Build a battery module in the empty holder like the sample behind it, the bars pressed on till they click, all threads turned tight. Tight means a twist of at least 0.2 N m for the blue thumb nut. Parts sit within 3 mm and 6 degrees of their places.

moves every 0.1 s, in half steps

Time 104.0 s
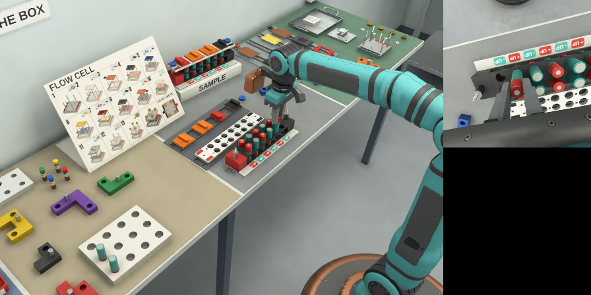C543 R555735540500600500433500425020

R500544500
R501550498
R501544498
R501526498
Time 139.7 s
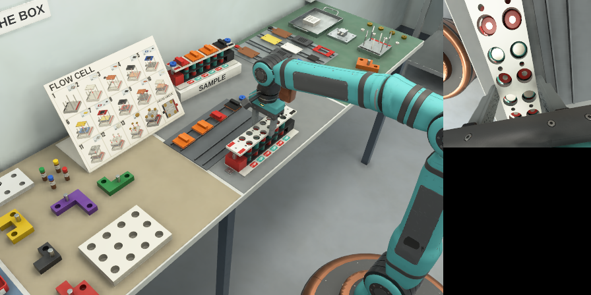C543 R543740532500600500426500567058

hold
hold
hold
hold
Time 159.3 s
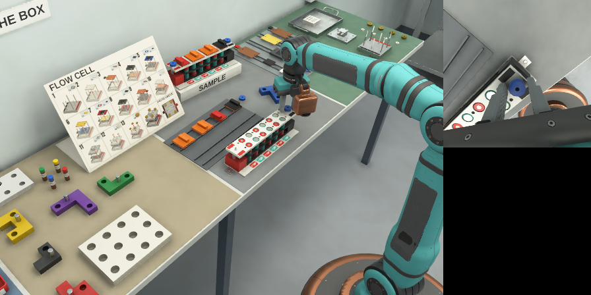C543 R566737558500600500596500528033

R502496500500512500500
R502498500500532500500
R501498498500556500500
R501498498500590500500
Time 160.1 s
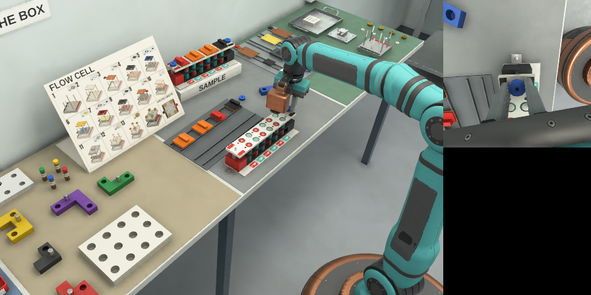C543 R566737558500600500586500448024

R501498498500642500500
R501498498500642500500
R501498498500642500500
R501498498500642500500
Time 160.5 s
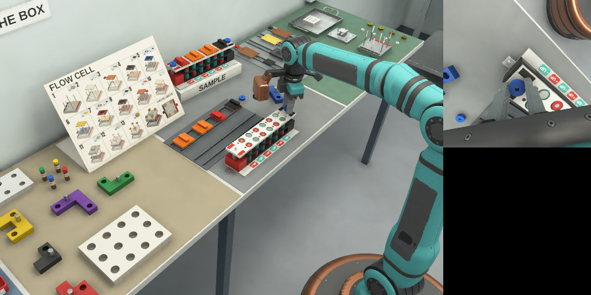C543 R566737558500600500513500401024

R501498498500642500500
R501498498500642500500
R501498498500642500500
R501498498500642500500
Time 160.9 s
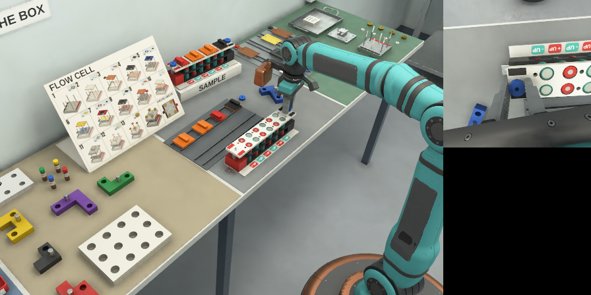C543 R566737558500600500438500422024

R501498498500642500500
R501498498500642500500
R501498498500642500500
R501498498500642500500
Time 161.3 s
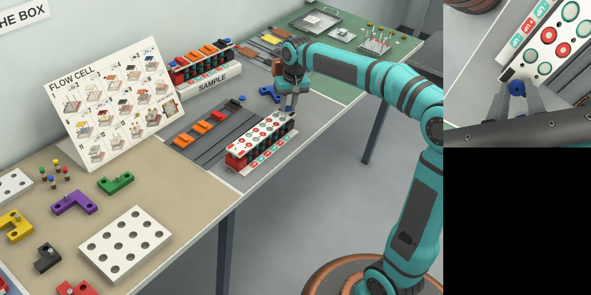C543 R566737558500600500400500490024

R501498498500642500500
R501498498500642500500
R501498498500642500500
R501498498500642500500
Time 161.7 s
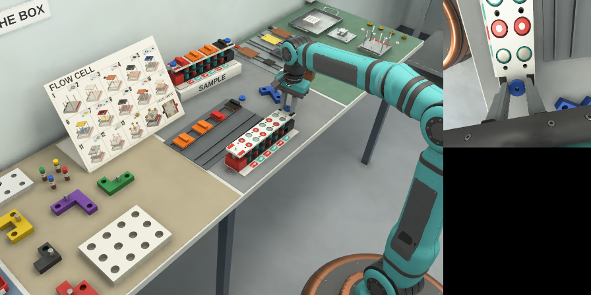C543 R566737558500600500424500565024

R501498498500642500500
R501498498500642500500
R501498498500642500500
R501498498500642500500
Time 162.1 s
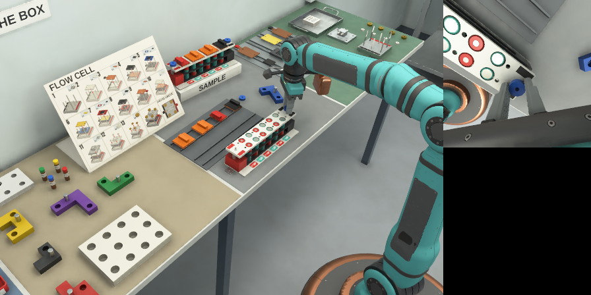C543 R566737558500600500493500600024

R501498498500638500500
R501498498500622500500
R501498498500600500500
R501498498500572500500
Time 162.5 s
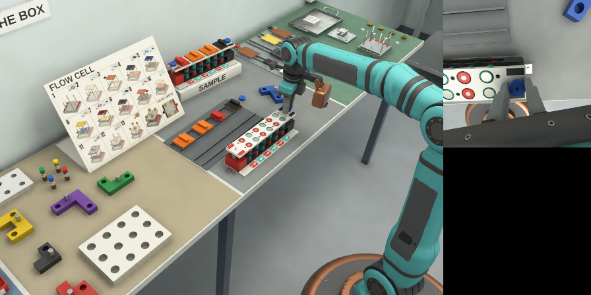C543 R566737558500600500557500582024

R501498498500548500500
R501498498500526500500
hold
R501498498500504500500
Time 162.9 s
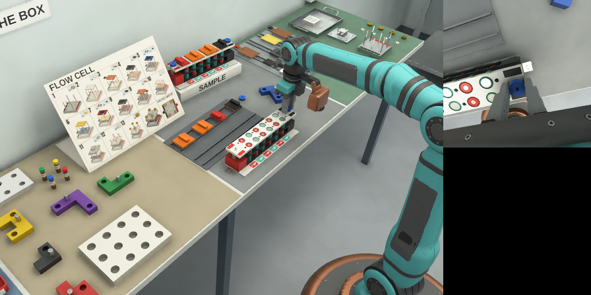C543 R566737558500600500569500572024

hold
hold
hold
R501498498500494500510
R501498498500486500508
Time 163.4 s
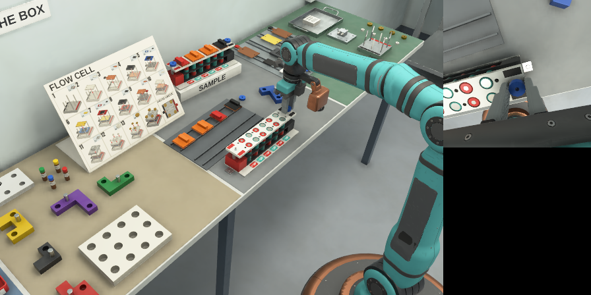C543 R566737558500600500569500572034

R502498500500466500500
R500498500500444500500
R500498500500412500500
R500498498500386500500
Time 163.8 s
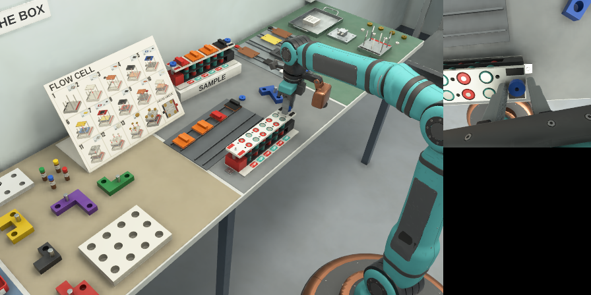C543 R566738558500600500547500588032

R501496498500368500500
R501496498500360500500
R501498498500358500500
R501498498500358500500
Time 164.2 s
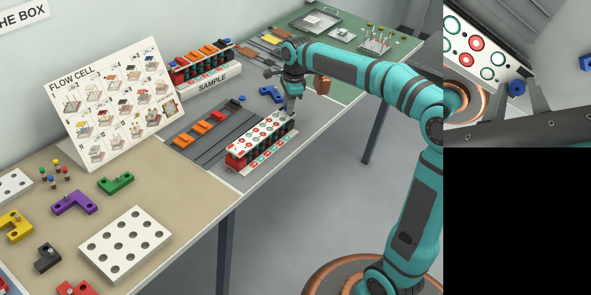C543 R566737558500600500474500597032

R502498500500358500500
R502498500500358502500
R502498500500358502500
R501498498500358502500
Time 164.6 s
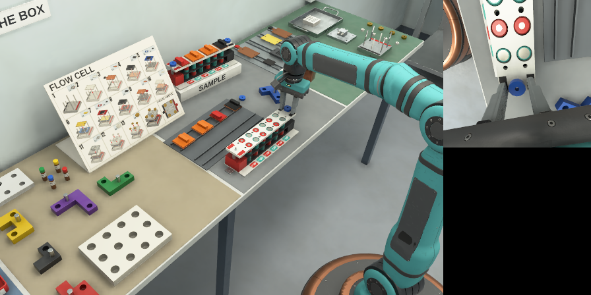C543 R566738558500600499412500548032

R501496498502358500500
R500496498502358500500
R500498498500358500500
R500498498500360500500
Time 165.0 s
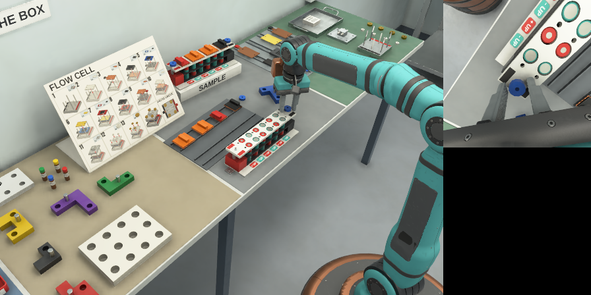C543 R566737558501600500404501471032

R502498500500360500500
R502498500500358502500
R502498500499358502500
R501498498498358500500
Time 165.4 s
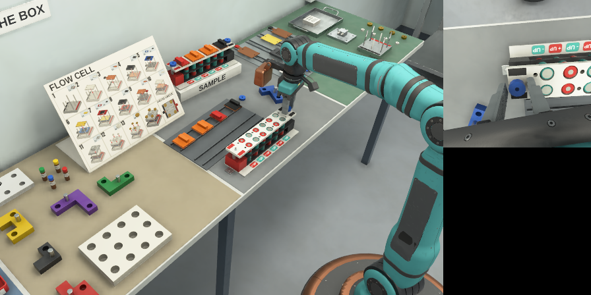C543 R566737558500600500454500411032

R501498498500358500500
R501498498500358500500
R502498500500358500500
R500498500500358500500
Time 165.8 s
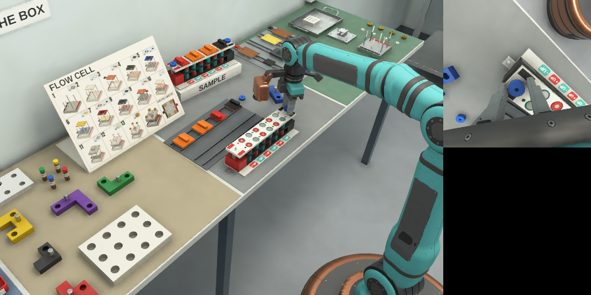C543 R566737558500600500532500405032

R500498500500358500500
R500496498500358500500
R501496498500358500500
R501498498500362500500
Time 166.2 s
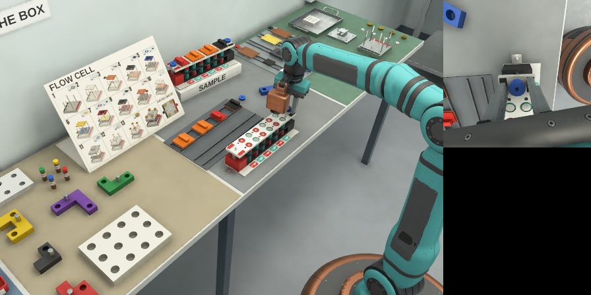C543 R566737558500600500590500457032

R502498500500380500500
R500498500500400500500
R500498500500428498500
R501498498500452498500
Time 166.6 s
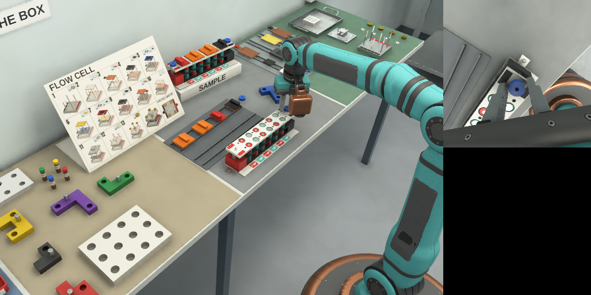C543 R566737558500600500599500517032

R501498498500474500500
R501498498500488500500
hold
hold
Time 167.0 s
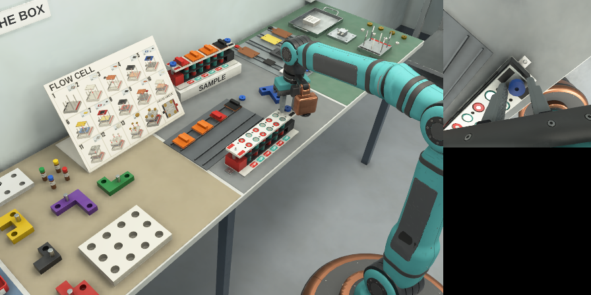C543 R566737558500600500596500528032

hold
R501496498500506500485
R501496498500512500500
R501498498500532500500
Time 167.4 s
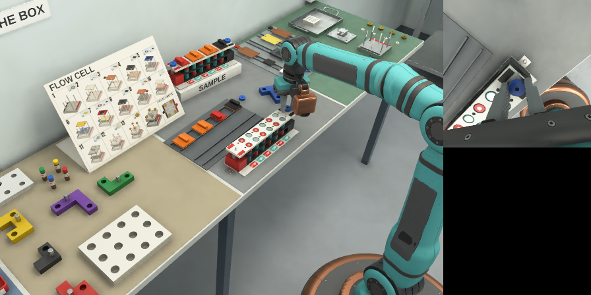C543 R566737558500600500597500524024

R502498500500556500500
R502498500500588500500
R502498500500616500492
R502498500500632500500
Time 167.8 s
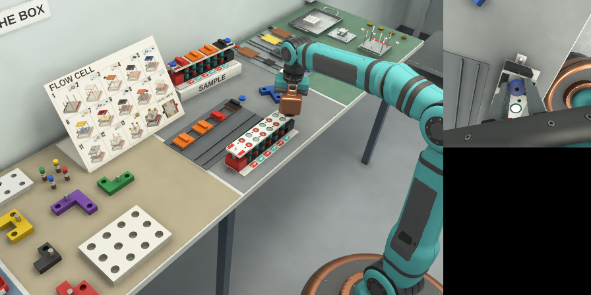C543 R566738558500600500597500475024

R501498498500640500500
R501498498500640500500
R501498498500642500500
R502498500500642500500
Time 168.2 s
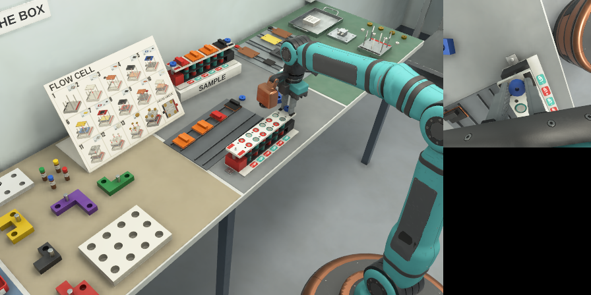C543 R566738558500600500550500414024

R502498500500642500500
R502498500500642500500
R502498500500642500500
R501498498500642500500
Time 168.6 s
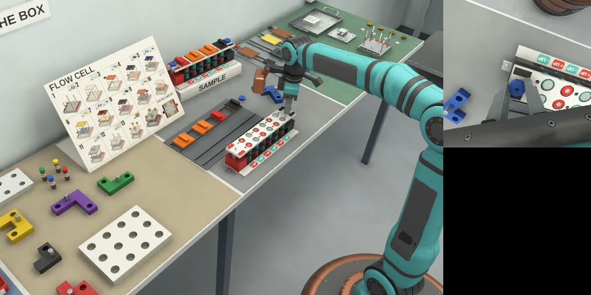C543 R566738558500600500473500404024

R501498498500642500500
R501498498500642500500
R501498498500642500500
R501498498500642500500
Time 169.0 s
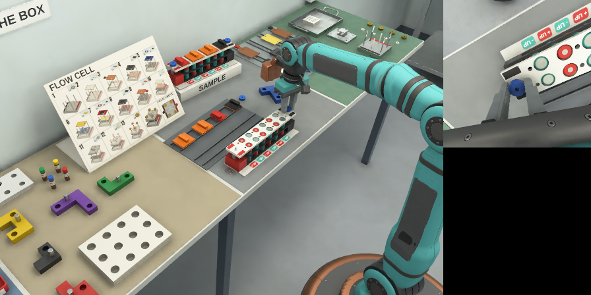C543 R566738558500600500417500444024

R501498498500642500500
R501498498500642500500
R501498498500642500500
R501498498500642500500
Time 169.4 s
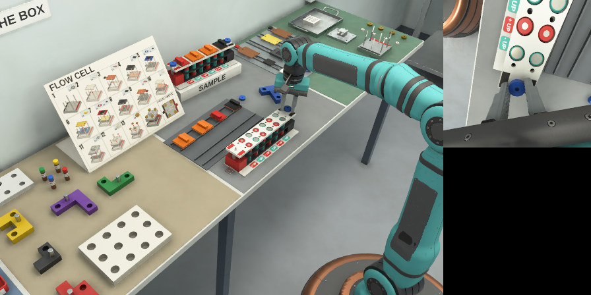C543 R566738558500600500405500530024

R501498498500642500500
R501498498500642500500
R501498498500642500500
R501498498500642500500
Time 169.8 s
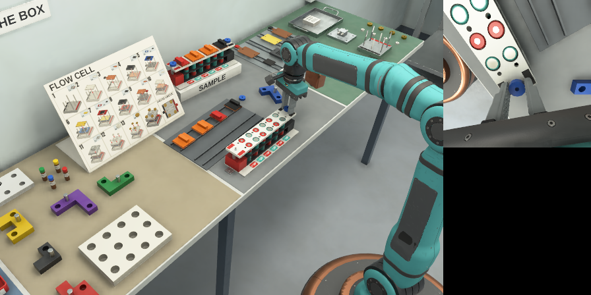C543 R566738558500600500455500589024

R501498498500642500500
R501498498500642500500
R501498498500638500500
R501498498500622500500
